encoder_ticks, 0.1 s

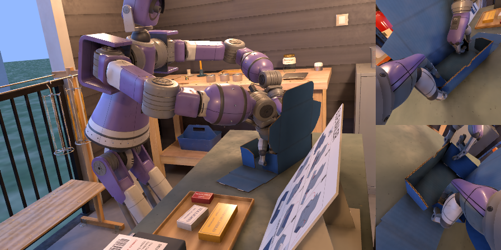R joints 94 33 -89 74 92 -59 -36, 542 -117 12, -8 -24 -97, 28 93 -25, 0, tips 20 33 107, 21 48 102, 6 45 62, -10 43 56. L joints 104 41 -105 90 91 -31 9, 545 78 54, -11 -17 -98, -77 64 -3, 28, tips 16 -14 125, 16 -71 125, 6 -43 71, -10 -41 65. Torso joints 468. Base. Camera 763 -1093 468, -43 86 -28, 90 41 -11
3120,2422,1031,2884,3098,1376,1635,0,20,33,107,21,48,102,6,45,62,-10,43,56,3236,2519,853,3066,3080,1700,2155,28,16,-14,125,16,-71,125,6,-43,71,-10,-41,65,468,0,0,2048

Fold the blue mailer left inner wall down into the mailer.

3112,2416,1027,2878,3096,1381,1629,0,20,52,96,23,36,97,6,45,62,-10,43,56,3205,2508,894,3019,3181,1649,1943,25,15,-17,124,15,-71,125,6,-44,72,-10,-41,65,466,0,0,2048
